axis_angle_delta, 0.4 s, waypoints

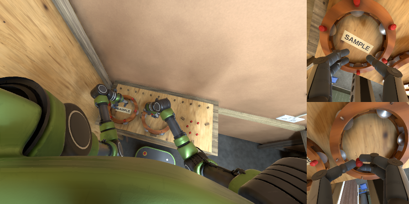R 396 104 94, 0 -1 -100, -18 -98 1, 6, tips 0 -12 129, 12 11 131, -12 10 131. L 396 344 117, 0 0 -100, 40 -92 0, 40, tips 0 29 145, 12 -28 146, -12 -28 146. Base. Camera 93 16 941, 43 11 -90, 24 -97 0

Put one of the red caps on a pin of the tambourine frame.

right position: 0.0 6.8 -1.9; rotation: 0.99 -0.15 0.03 0.5; gripper: 0.3; thumb: 0.0 0.1 -0.1; index: 0.0 -0.1 -0.1; middle: 0.0 -0.1 -0.1
left position: 0.0 0.1 0.0; gripper: 4.0; thumb: 0.0 0.0 0.0; index: 0.0 0.0 0.0; middle: 0.0 0.0 0.0
base: 0.0 0.0 0.0
